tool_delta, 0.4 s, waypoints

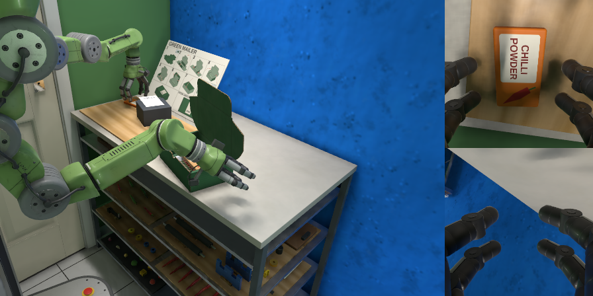R 94 540 798, 83 54 11, -28 24 93, 36, tips 19 -26 147, 18 26 147, -18 26 147, -18 -26 147. L -365 586 1488, 0 100 -1, -55 -1 -83, 76, tips 18 46 146, 18 -46 147, -18 -46 146, -18 45 147. Base. Camera 1459, 3 49 87, 100 -6 0

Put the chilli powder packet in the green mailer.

R500500500500500501501t500500500i500500500m500501500r500500499 L499499530501500501500t500500500i500500500m500500500r500501500 B500501500
